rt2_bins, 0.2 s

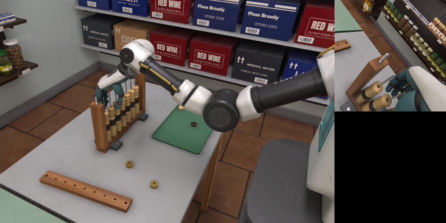R 667 -140 153, 0 0 -100, 90 44 0, 31, tips 15 24 124, 21 70 125, 4 69 125, -13 67 121, -27 71 110. Base. Camera 166 441 650, 36 -74 -57, -88 -46 4

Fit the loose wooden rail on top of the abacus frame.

0 128 129 132 128 128 128 171 128 128 128 128 128 128 128 128 129 128 128 128 128 128 128 128 128 128
